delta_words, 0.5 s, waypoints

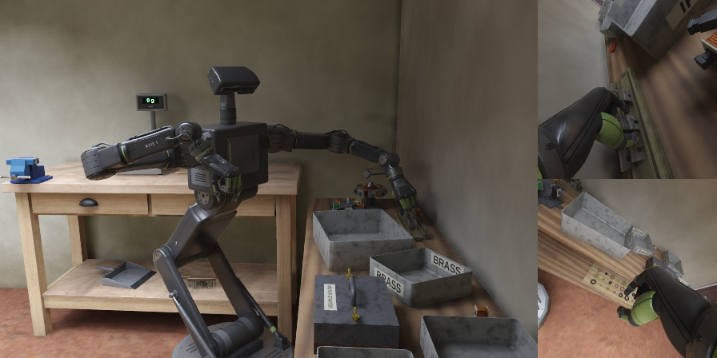R -128 347 1348, -1 100 1, 98 1 -21, 13, tips 15 27 124, 15 67 126, 7 43 74, -10 40 66, -21 39 60. L 508 518 1726, 27 96 1, -6 0 100, 26, tips 15 -19 124, 15 -75 125, 6 -43 74, -10 -40 66, -22 -39 60. Base. Camera 562, 0 21 98, 100 2 0

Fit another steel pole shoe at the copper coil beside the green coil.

R right 0 close 1t500500500i500500500m500500500r500500500l499500500 L down 2 away 1 close 9t500494500i500505500m500500500r500500500l500500500
